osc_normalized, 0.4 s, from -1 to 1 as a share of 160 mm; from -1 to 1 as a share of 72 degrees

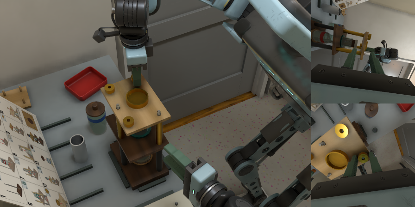R 511 -172 294, 0 0 -100, -30 -95 0, 32. L 535 71 265, 24 -97 0, -1 0 100, 36. Camera 793 544 1066, -28 -59 -75, -90 43 -1

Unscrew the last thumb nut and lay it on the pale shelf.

[-0.001, 0.002, -0.002, -0.002, 0.001, -0.684, 0.65, 0.000, 0.000, 0.000, 0.000, 0.000, 0.000, 0.35]
